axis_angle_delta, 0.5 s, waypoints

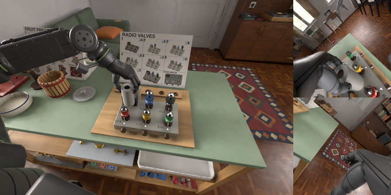R 347 -448 185, 0 0 -100, 100 0 0, 81, tips 13 -10 103, 18 89 104, 3 90 105, -11 90 102, -24 88 86. L 428 206 221, 1 -1 -100, -27 96 -1, 36, tips 12 -17 104, 18 -66 105, 3 -66 106, -10 -57 102, -23 -59 92. Base. Head 19 46. Camera 128 26 536, 66 23 -72, 32 -95 0

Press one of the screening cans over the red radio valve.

right position: 0.0 0.0 0.0; rotation: -0.80 -0.60 -0.05 0.1
left position: -1.3 1.9 -1.3; rotation: 0.69 0.53 -0.49 0.5; gripper: 2.1; thumb: 0.5 -4.1 -2.0; index: -0.1 2.9 -0.9; middle: 0.1 1.8 -0.5; ring: 0.0 0.0 0.0; little: 0.0 0.0 0.0
